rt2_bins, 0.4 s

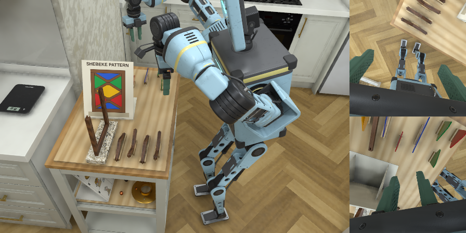R 457 -415 1188, -2 6 -100, -93 -37 0, 30. L 402 141 1323, 1 -1 -100, 0 -100 1, 110. Base. Camera 530 900 1919, -16 -69 -71, -98 19 4

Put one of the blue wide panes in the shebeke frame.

0 123 112 97 128 128 224 185 128 128 128 128 128 128 0 128 128 128
